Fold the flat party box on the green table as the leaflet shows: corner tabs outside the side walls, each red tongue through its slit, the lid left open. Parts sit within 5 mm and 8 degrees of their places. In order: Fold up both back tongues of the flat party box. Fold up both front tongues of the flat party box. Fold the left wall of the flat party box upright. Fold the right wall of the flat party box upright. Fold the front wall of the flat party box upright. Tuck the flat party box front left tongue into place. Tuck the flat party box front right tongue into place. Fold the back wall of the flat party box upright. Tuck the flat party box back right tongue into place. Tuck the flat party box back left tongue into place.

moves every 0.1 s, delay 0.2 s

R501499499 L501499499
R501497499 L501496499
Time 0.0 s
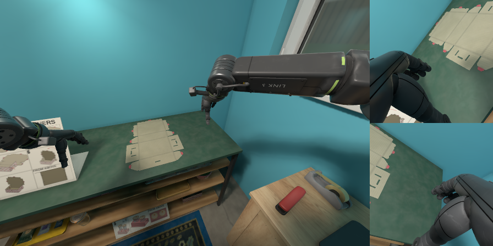C534 R520558357500600500498500600081t513490603i518589604m503590605r489590602l476588586e584511291 L407575325500600500503500400081t513510603i518411604m503410605r489410602l476412586e369550238 E498534

R501490499e500492501 L501490499e500490501
R501482499e500482501 L501481499e500481501
R501473499e500474500 L501473499e500473501
R502468498e499472500 L501467498e500470501
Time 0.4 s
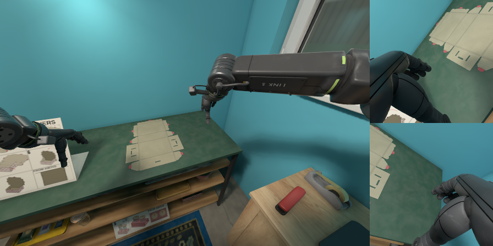C534 R520558357500600500497500600081t513490603i518589604m503590605r489590602l476588586e584511291 L407575325500600500503500400081t513510603i518411604m503410605r489410602l476412586e369550238 E498534

R501468498e499472500 L501467499e500470502
R501470499e499473500 L501470499e500471501
R501472499e499474501 L501472499e500472501
R501476499e500475501 L501476499e500473500
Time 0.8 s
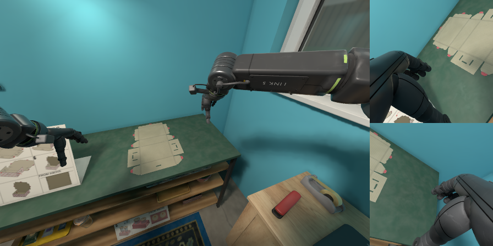C534 R520557357500600500497500600081t513490603i518589604m503590605r489590602l476588586e584511291 L407574325500600500503500400081t513510603i518411604m503410605r489410602l476412586e369549239 E498534

R501483499e500479502 L501483499e500478500
hold
hold
hold
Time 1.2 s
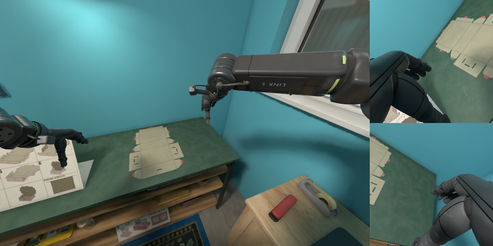C534 R520559357500600500498500600081t513490603i518589604m503590605r489590602l476588586e584511291 L407575325500600500503500400081t513510603i518411604m503410605r489410602l476412586e369550239 E498534

hold
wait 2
Lm500501500
Li498500500m500513500r500507501l500501501
Li497500500m500540488r500532497l501517506
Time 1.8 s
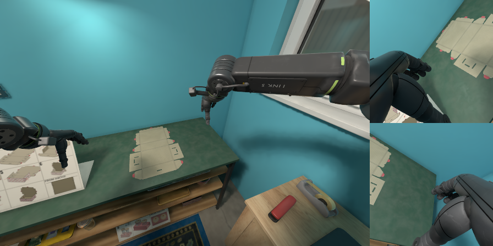C534 R520559357500600500497500600081t513490603i518589604m503590605r489590602l476588586e584511291 L407575325500600500503500400081t513510603i518411604m503411605r489410602l476412586e369550238 E498534

Li496500500m501546471r501553476l505544499
Li497500500m502534461r502546460l506552476
Lm502515470r501522459l504534460
Lm501504485l501511470
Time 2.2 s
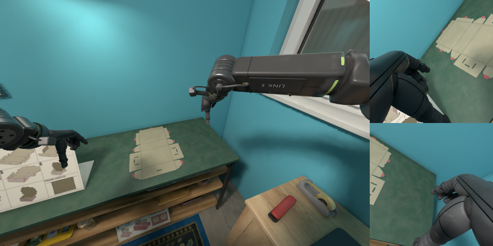C534 R520559357500600500497500600081t513490603i518589604m503590605r489590602l476588586e584511291 L407575325500600500503500400063t513510603i514411604m504459578r491463580l481457584e369550238 E498534

Ll500499486
Ll500500495
Rm500499500 Lr500500499l501500497
Ri498500500m500487500r500493501l500499501
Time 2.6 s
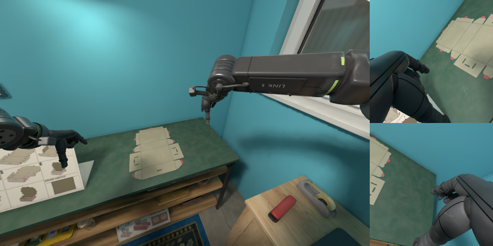C534 R520559357500600500497500600081t513490603i518589604m503590605r489590602l476588586e584511291 L407575325500600500503500400061t513511603i513411604m505463563r491467556l482467553e369550238 E498534

Ri497500500m500460488r500468497l501483506
Ri496500500m501454471r501447475l505456499 Ll500500499
Ri497500500m502466461r502456458l506448476
Rm502485470r501478462l504466460
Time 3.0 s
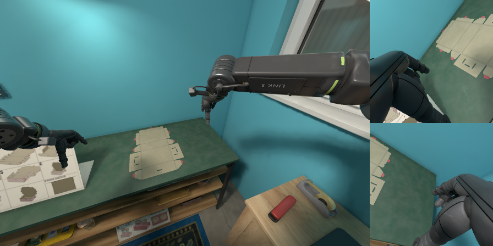C534 R520559357500600500497500600073t513490603i515589604m503560600r490567602l477577590e584511291 L407575325500600500503500400061t513511603i513411604m505463563r491467556l482467551e369550238 E498534

hold
Rm500499495l500501485
Rr501500498l500500496
R501500498500500501500r501500498l500500498
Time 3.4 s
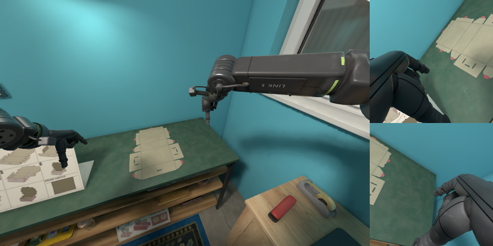C534 R520559357500600500497500600061t513489603i513589604m505536563r491533559l482533552e584511291 L407575325500600500503500400061t513511603i513411604m505463563r491467556l482467550e369550238 E498534

R496502497498499504500r500501496
R487507494495498509500
R476512490491497516500e499508506
R464515485487497524500e499511508
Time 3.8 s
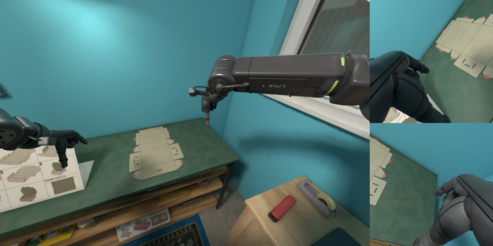C534 R519559357498600499497501600061t513489603i513589604m505537563r492534556l482533550e584511291 L407575325500600500503500400061t513511603i513411604m505463563r491467556l482467550e369550239 E498534

R452513481482497532500e499515511
R443509477478498540500e499521514
R437500477474501548500e501526515
R436488482470506556500e501531516
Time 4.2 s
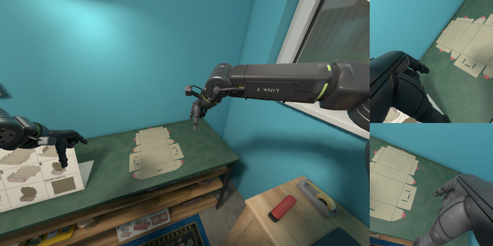C534 R502564350465591479489519598061t513489603i513589604m505537563r492534555l482533550e584517295 L407575325500600500503500400061t513511603i513411604m505463563r491467556l482467550e369550238 E498534

R441475492467513561500e502536516
R452464507463521565500e502540516
R467459527458530567500e502543515
R486462548453539568500e501546514
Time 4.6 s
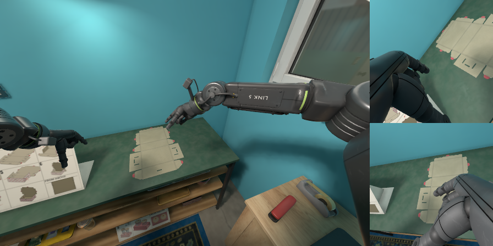C534 R481558345421547462480540590061t513489603i513589604m505537563r492534555l482533550e584524298 L407575325500600500503500400061t513511603i513411604m505463563r491467556l482467550e369550238 E498534

R503476563447546565500e496546514
R516497568443550560500e490546514
R524523562440552553500e485543513
R530550550438554546500e480539512
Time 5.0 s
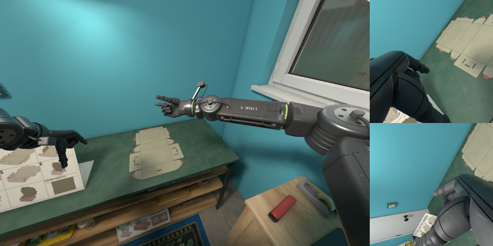C534 R475544362407463501474567569061t513489603i513589604m505537563r492534555l482533550e583537303 L407575325500600500503500400061t513511603i513411604m505463563r491467556l482467550e369550238 E498534

R538577535434555540500e480539510
R548603519427557537500e481546507
R559619507421555537500e489554501
R565625496419552541500e499559493
